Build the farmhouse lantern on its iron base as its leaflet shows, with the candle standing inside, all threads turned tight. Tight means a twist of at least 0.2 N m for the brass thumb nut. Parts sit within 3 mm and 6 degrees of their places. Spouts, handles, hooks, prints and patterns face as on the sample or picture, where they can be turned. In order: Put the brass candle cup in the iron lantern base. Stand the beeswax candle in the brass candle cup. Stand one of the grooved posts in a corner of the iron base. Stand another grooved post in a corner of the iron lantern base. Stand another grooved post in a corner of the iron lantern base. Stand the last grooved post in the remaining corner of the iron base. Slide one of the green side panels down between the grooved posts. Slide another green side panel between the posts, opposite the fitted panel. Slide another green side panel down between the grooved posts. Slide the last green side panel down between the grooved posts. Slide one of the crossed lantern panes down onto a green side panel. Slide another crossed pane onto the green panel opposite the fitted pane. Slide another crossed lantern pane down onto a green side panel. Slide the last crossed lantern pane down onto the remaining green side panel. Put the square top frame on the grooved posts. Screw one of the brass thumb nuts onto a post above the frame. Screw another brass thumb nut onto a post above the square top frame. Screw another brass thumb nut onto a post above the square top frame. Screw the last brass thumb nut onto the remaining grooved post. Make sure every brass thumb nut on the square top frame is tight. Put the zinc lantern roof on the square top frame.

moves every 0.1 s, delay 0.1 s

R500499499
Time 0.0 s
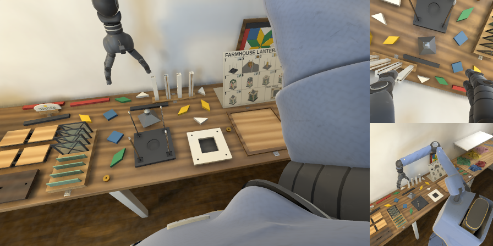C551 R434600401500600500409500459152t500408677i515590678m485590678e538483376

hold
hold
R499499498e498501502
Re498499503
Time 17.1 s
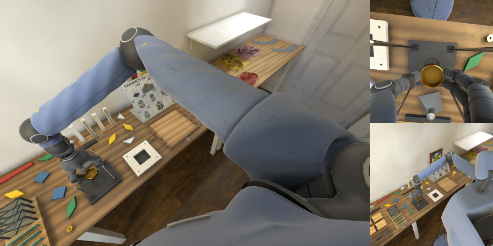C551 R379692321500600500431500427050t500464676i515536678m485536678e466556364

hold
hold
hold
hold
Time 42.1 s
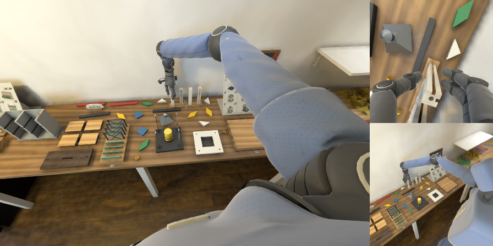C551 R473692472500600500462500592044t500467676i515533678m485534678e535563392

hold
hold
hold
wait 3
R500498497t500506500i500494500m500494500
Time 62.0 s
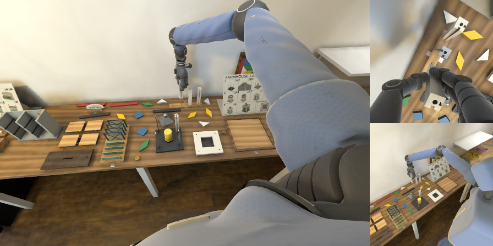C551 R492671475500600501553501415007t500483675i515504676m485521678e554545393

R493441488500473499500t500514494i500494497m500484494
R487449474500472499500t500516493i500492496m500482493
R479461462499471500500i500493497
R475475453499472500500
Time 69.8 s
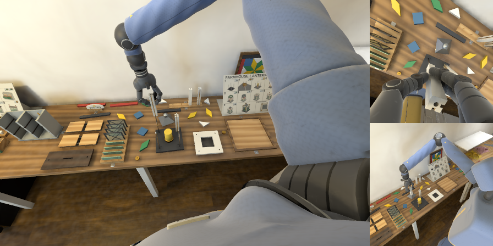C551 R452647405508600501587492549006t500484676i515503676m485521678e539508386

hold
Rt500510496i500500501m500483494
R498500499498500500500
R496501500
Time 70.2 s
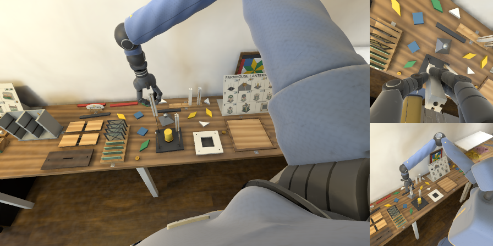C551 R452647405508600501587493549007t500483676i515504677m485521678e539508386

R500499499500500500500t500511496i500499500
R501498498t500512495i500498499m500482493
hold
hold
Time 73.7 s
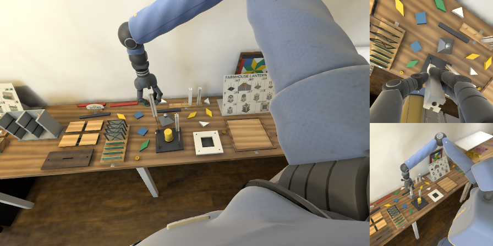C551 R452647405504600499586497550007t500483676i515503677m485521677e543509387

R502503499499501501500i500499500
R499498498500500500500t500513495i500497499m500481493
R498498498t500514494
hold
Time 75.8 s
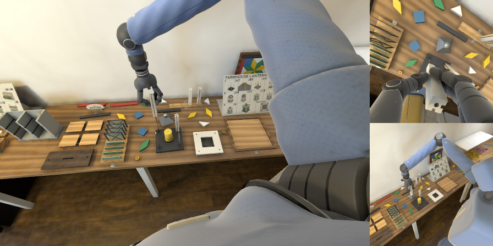C551 R453647405507600499587495550007t500484675i515504676m485521677e541509387

Rt500512495
hold
hold
hold
R499499498501500499500t500510496i500499500m500483494
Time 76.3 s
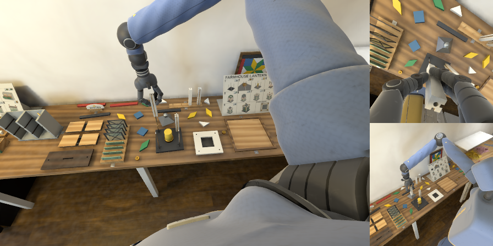C551 R453647405506600499587495550007t500483676i515504677m485521677e542509387

R498500498501500498500
R496501498
R494502498500500499500t500512495i500498499m500482493
R501498499500500500500t500514494i500496498m500480492
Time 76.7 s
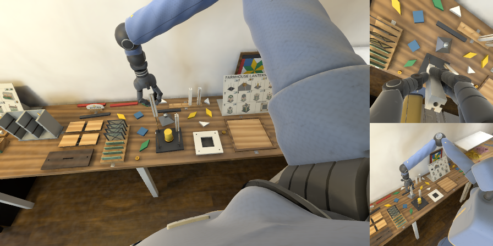C551 R452647405508600500587493550007t500483676i515504677m485521677e539509387

R504498499
hold
Ri500497499
hold
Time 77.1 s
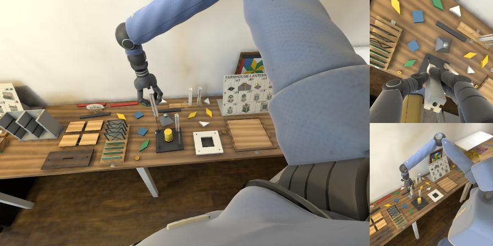C551 R453647405508600500587493550006t500483676i515503677m485521677e540509386

hold
R499497498t500510496i500501500m500483494
R499495498
R498497499500500502500
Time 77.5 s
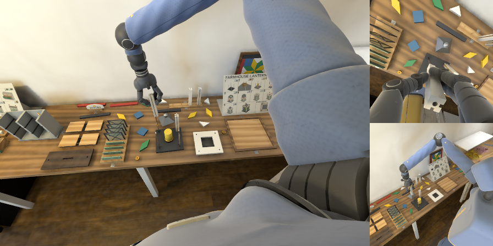C551 R453647405508600500587493550006t500483676i515503677m485521677e540508386

R496500500499499503500i500499500
hold
hold
hold
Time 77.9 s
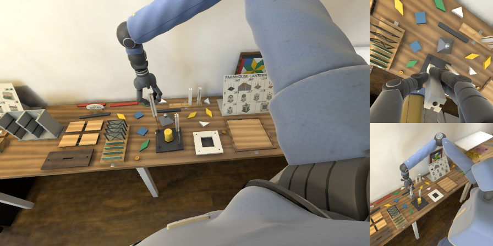C551 R452647405505600499586496550007t500483676i515504677m485521677e542509387

hold
hold
R500497499
R500496500
hold
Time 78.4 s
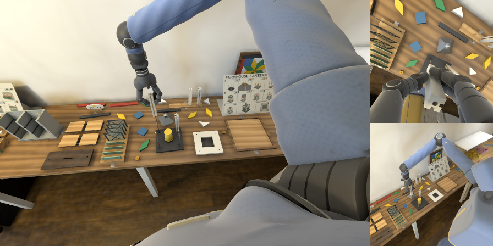C551 R452647405505600499586496550007t500483676i515504677m485521677e542509387

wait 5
R499499499
hold
hold
R500499498
hold
R500501498
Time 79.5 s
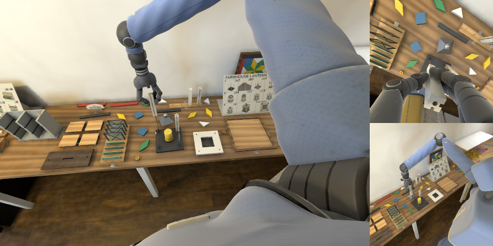C551 R452646406505600499586496550007t500483676i515504677m485521677e542509387

R499503498
R499504499
R500504499
R500504498
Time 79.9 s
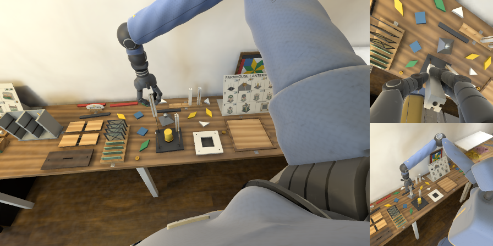C551 R452648405505600499586496550007t500483676i515504677m485521677e541510387

R500504498
R499504498
R499504498
R500498498t500513494i500497498m500481493
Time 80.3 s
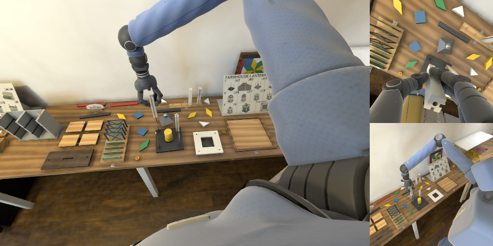C551 R452650406505600499586496550007t500483676i515504677m485521677e541511387

R500498499
hold
hold
hold
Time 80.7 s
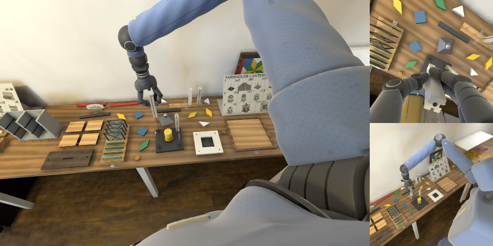C551 R452650406505600499586496550006t500483676i515503677m485521677e541511387

hold
R499497499t500510496i500501500m500483494
R498497499501500500500
hold
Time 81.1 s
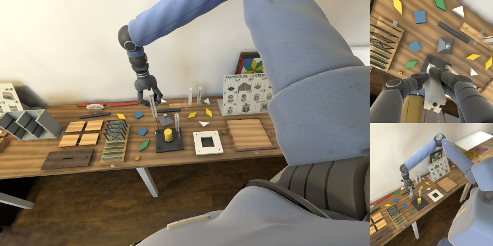C551 R452650406505600499586496550006t500483676i515503677m485521677e541511387

R499499497i500499500
R500499496
R501499496
R501500499
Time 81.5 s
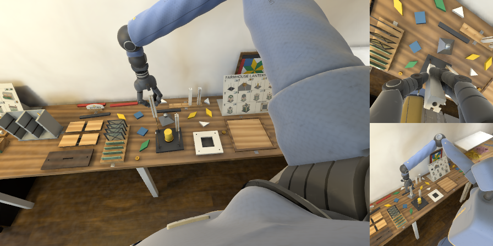C551 R451650405505600500586495550007t500483676i515504677m485521677e541511387

R501500501
R500501500
R499502498
R498502498t500512495i500498499m500482493
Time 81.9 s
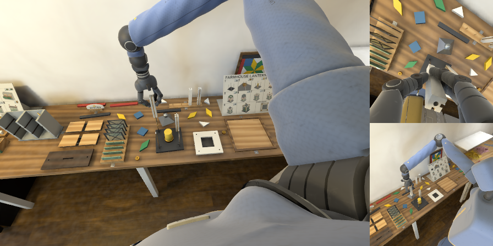C551 R452650406505600500586496550007t500483676i515504677m485521677e542511387

Rt500514494i500496498m500480492
Rt500516493i500495498m500479492
hold
hold
R499500498i500497499
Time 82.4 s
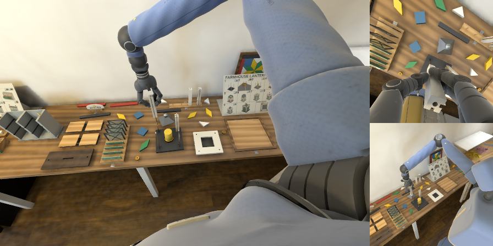C551 R451650406505600500586496550006t500484675i515503676m485521677e541511388

R498498498
R499499497
R500499496t500513494i500499499m500481492
R502499497t500510496i500501500m500483494
R503499499
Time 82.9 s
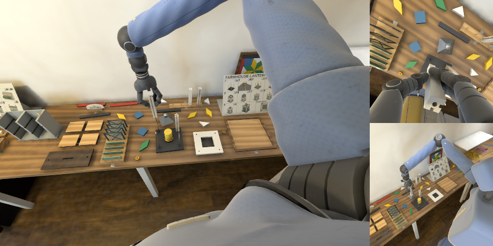C551 R451650405506600500586495550006t500483675i515503677m485521677e541511387

R501499501
R498500502
R498501500
R498501497
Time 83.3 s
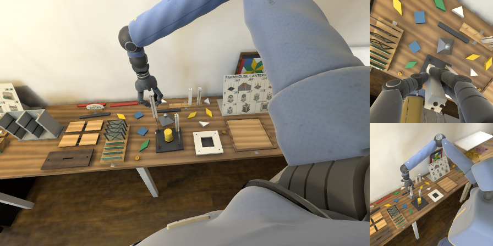C551 R452651406505600500586496550007t500483676i515504677m485521677e541512388

R499500497
hold
hold
hold
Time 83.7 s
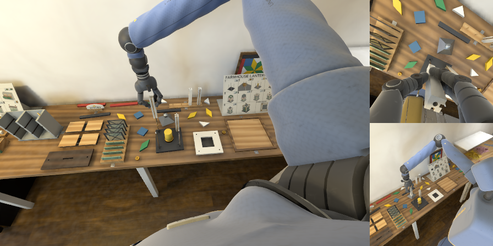C551 R452651406505600500586495550007t500483676i515504677m485521677e541512388

R499511498
R499524498500499500500
R499534498500498500500
R499539499501498500500
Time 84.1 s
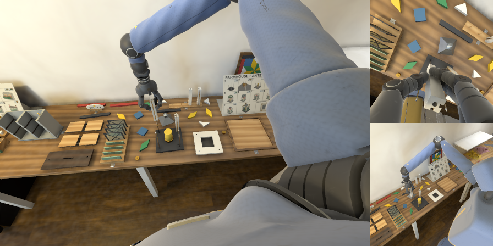C551 R451659406505600499586496551007t500483676i515504677m485521677e540516389

R499542499501498500500t500511496i500499500e488528505
R499542498500498500500t500513494i500498499m500481492e494536506
R500542498501498501500t500514494i500497499m500480492e501545507
R500541499501498501500t500515494m500479492e499541505
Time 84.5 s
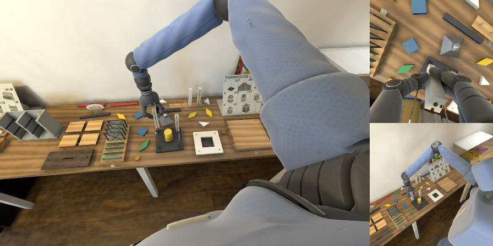C551 R451678405506600500584495554006t500484675i515503677m485521677e536528391

R500532499t500516493i500496498
R499522498t500514494i500498499m500480492
R499511499t500511496i500501500m500482493
R500504499501502500500t500510496
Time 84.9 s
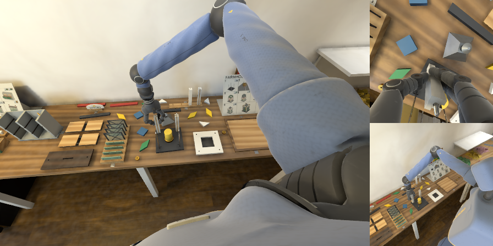C551 R451691405505600500583495555006t500484676i515503676m485521677e535541392

R500500499500504500500m500483493
R500500499500506500500t500512495i500499500m500481493
R500501499500507500500t500513495i500498500
R500501499500506500500t500515494i500497499m500479492
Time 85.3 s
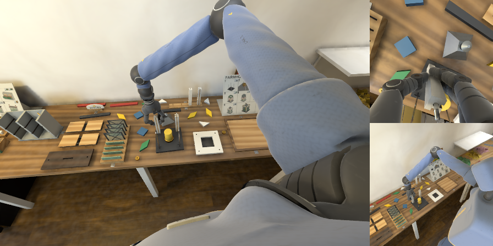C551 R452692406505600500587495549006t500483676i515503677m485521677e535543392

R500500499500504500500t500516493i500496498
R499499499501501500500t500514494i500498499m500480492
R499500499501497500500t500515494m500479492
R499500498500494500500t500516493i500497499m500478491
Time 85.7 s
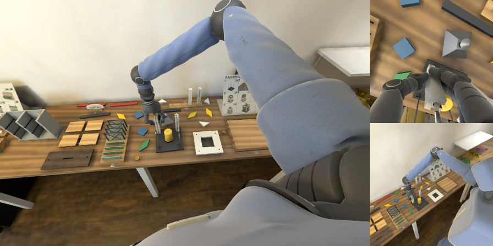C551 R452692406505600500589495546006t500484676i515503676m485521677e536544392

hold
R499499499500498500500t500510495i500501500m500482493
Rt500510496i500502501
Rt500511496i500501500
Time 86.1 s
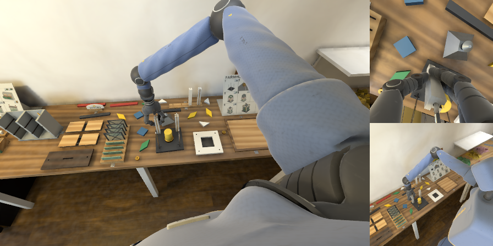C551 R451693405505600500586495550006t500483675i515503677m485521677e535544392

Rt500509497i500499500m500486495
Rt500503499i500499500m500495499
Rt500499500i500501500m500501500
Rt500498500i500502500m500502500
Rt500497500i500504500m500503500
Rt500496500i500505500m500503500
Rt500488500i500521501m500512500
